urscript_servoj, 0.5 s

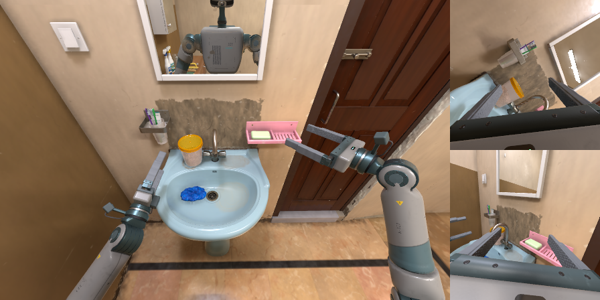R joints 12 32 13 128 -106 58 -16, 608 -268 1111, 76 64 -7, 64 -77 -4, 128. L joints -7 28 -16 128 -40 -23 -51, 595 238 986, 97 -16 18, -23 -34 91, 128. Torso joints 716. Camera 138 -2 1450, 76 -1 -65, -1 -100 0
servoj([0.2144, 0.5622, 0.2315, 2.2340, -1.8433, 1.0113, -0.2819]) # right
rq_move(0) # right
servoj([-0.1184, 0.4908, -0.2735, 2.2418, -0.6981, -0.4036, -0.8891]) # left
rq_move(0) # left
set_torso([0.716])

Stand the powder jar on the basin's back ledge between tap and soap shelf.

servoj([0.2140, 0.5623, 0.2322, 2.2349, -1.8429, 1.0115, -0.2816]) # right
servoj([0.1164, 0.7111, -0.5743, 2.2406, -0.5644, -0.6806, -1.2136]) # left
